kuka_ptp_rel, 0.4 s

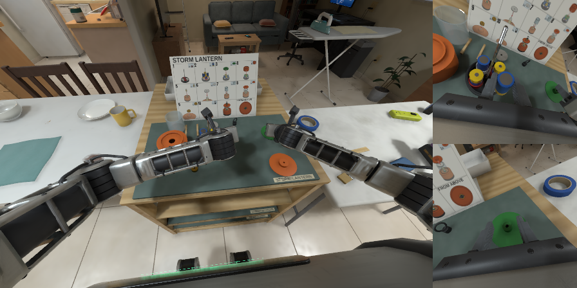R joints 30 50 -54 96 0 -54 -104, 560 -323 861, 79 -21 -57, -26 -97 0, 49. L joints 50 7 -79 97 0 -87 -90, 494 -56 925, 79 -6 -61, 6 -98 17, 32. Torso joints 459. Base. Head -6 51. Camera 116 -8 1326, 63 -7 -78, -11 -99 0

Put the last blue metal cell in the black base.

R: PTP_REL {A1 0.15, A2 -0.14, A3 -0.12, A4 -0.10, A5 -0.11, A6 -0.44, A7 -0.20}
L: PTP_REL {A1 1.43, A2 0.00, A3 -4.35, A4 -2.99, A5 -2.24, A6 0.21, A7 -4.05}
L: GRIP(1.2)
